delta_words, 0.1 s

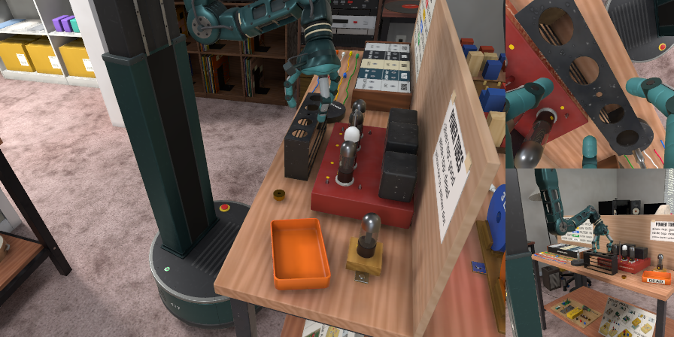R 126 416 784, -3 100 2, -16 -2 99, 91, tips 0 -54 152, 46 27 153, -47 27 152. Camera 558, -4 61 79, 100 6 0

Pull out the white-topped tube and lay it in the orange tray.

R right 1 up 2 near 1 close 3t500503500i498499500m503499500
